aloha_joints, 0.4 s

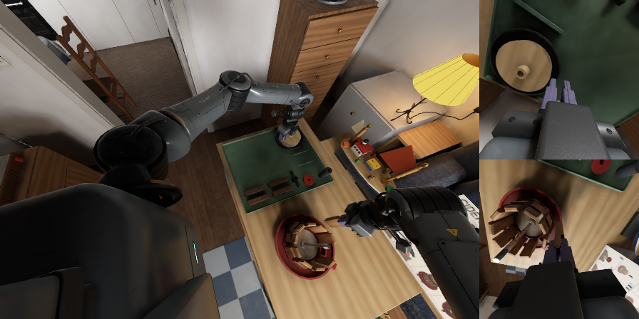R joints 102 2 -117 73 -67 19 44, 540 -7 236, 0 0 -100, 88 47 0, 11. L joints 71 44 -90 51 -72 -3 28, 560 450 91, 0 0 -100, -93 -37 0, 14. Torso joints 771. Base. Camera 180 59 823, 14 42 -90, 95 -32 0
[1.242, 0.767, -1.564, 0.893, -1.252, -0.046, 0.495, 0.15, 1.780, 0.031, -2.043, 1.279, -1.177, 0.332, 0.777, 0.12, 0.771, 0.000, 0.000, 0.000]

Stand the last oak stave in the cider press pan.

[1.238, 0.766, -1.565, 0.894, -1.243, -0.050, 0.495, 0.15, 1.747, 0.101, -2.026, 1.291, -1.194, 0.287, 1.011, 0.00, 0.773, 0.000, 0.000, 0.000]
